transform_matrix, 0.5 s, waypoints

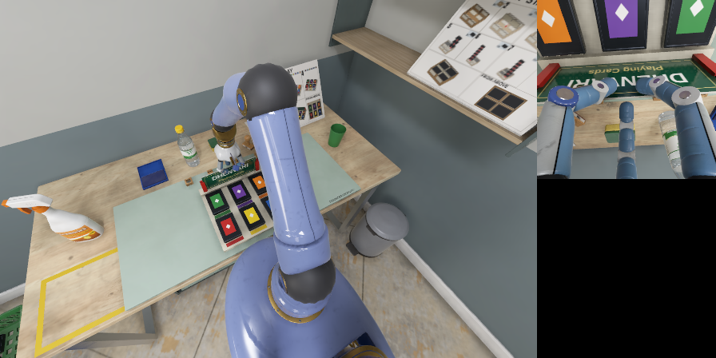R 555 -2 125, 11 2 -99, 54 84 8, 26, tips 0 -21 147, 18 10 147, -18 11 147. Base. Camera 5 116 779, 52 -28 -81, -47 -88 0
matrix: -0.832 0.543 0.114 0.555 0.549 0.836 0.025 -0.002 -0.081 0.083 -0.993 0.125; gripper: 0.026; thumb: 0.000 -0.021 0.147; index: 0.018 0.010 0.147; middle: -0.018 0.011 0.147
base: 0.000 0.000 0.000

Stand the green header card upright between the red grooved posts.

matrix: -0.824 0.554 0.121 0.512 0.560 0.828 0.025 -0.002 -0.087 0.089 -0.992 0.185; gripper: 0.059; thumb: 0.000 -0.040 0.147; index: 0.035 0.020 0.147; middle: -0.034 0.020 0.147
